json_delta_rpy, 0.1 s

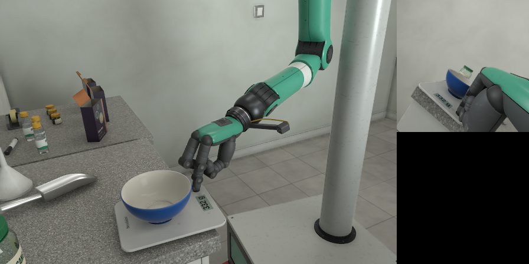R 494 270 32, 50 23 -83, 76 33 55, 0, tips 30 55 100, 26 60 153, 8 54 93. Camera 634 854 413, -23 -89 -40, -96 27 -5

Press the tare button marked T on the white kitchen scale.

{"arm": {"position": {"x": 0.2, "y": 0.3, "z": -2.3}, "index": {"index_x": -1.0, "index_y": 2.5, "index_z": 1.4}}}
